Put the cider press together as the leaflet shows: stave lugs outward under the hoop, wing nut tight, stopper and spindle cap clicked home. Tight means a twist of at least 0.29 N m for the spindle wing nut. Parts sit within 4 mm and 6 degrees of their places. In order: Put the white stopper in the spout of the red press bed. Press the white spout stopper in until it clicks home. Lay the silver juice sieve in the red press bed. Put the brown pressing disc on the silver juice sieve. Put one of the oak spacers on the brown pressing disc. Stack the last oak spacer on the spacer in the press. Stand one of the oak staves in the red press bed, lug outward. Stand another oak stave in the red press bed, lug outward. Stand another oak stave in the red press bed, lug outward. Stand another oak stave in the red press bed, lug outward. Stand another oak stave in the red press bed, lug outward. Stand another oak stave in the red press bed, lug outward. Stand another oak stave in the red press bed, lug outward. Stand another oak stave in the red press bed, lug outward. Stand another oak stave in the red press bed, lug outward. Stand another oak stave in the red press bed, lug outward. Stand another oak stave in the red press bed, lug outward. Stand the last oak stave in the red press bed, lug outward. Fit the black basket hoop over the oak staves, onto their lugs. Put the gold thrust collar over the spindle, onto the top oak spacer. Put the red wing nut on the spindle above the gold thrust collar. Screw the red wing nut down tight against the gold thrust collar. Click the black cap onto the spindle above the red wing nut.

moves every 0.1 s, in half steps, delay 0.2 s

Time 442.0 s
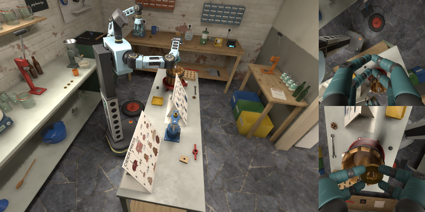C542 R547683619498600499400498497022t519482608i519519609m481520609r481479609e527644547 L456635683500600500562500578000t519505630i519492630m481494631r481507631e390616701

R511512513
R504504502
hold
hold
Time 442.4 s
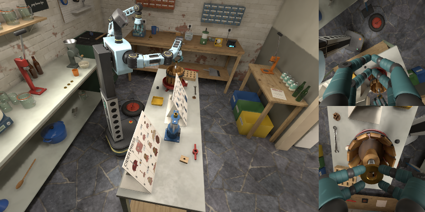C542 R554686628499600499400499498022t519482608i519519609m481520609r481479609e524644558 L456635683500600500562500578000t519505630i519492630m481494631r481507631e390616701

hold
hold
hold
hold
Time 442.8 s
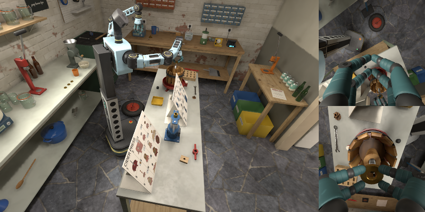C542 R554686628500600500400500498022t519482608i519519609m481520609r481479609e524644558 L456635683500600500562500578000t519505630i519492630m481494631r481507631e390616701

hold
Rt500504499m500490494 Lr500497498
hold
R498498496 Lm500503498
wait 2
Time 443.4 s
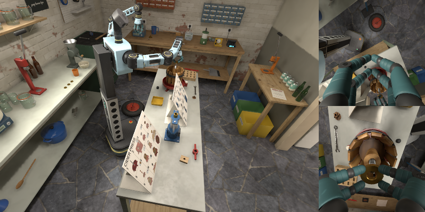C542 R554686628500600500400500498022t519481609i519519609m481520609r481478609e524644558 L456635683500600500562500578000t519505630i519492630m481494631r481507630e390616701

hold
R496500496
R496502494
R496504494500498500500
R498508494
R498510496
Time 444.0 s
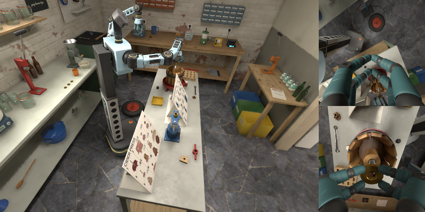C542 R554686628500600500400500498022t519481609i519519609m481520609r481478609e524644558 L456635683500600500562500578000t519505630i519492630m481494630r481507630e390616701

R498510498
R498510498 Li500504499
R498510498
R498512498
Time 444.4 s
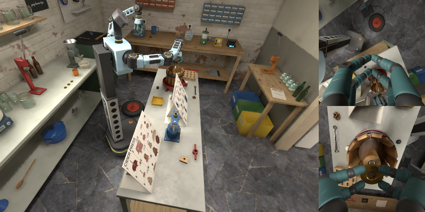C542 R554689627500600500400500497022t519481609i519519609m481520609r481478609e524645557 L456635683500600500562500578000t519505630i519492630m481494630r481507630e390616701

R498512498
R498512496i500494498m500490494r500510494
R498512496
R498512496
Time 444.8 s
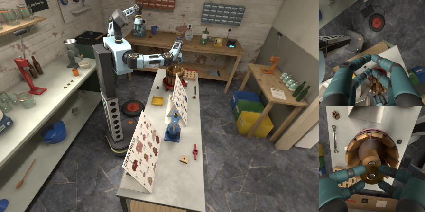C542 R554691628500600500400500497022t519481609i519519609m481520609r481478609e524646557 L456635683500600500562500578000t519505630i519492630m481494630r481507630e390616701

R498510498
R498510498
R498510498
R498512498
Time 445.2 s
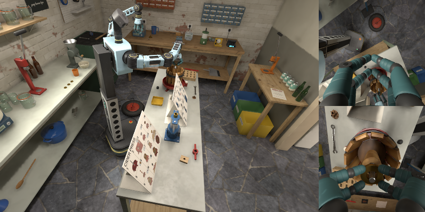C542 R554693627500600500400500497022t519481609i519519609m481520609r481478609e525647557 L456635683500600500562500578000t519505630i519492630m481494630r481507630e390616701

R498512496
R498512496
R498512496
R498512498
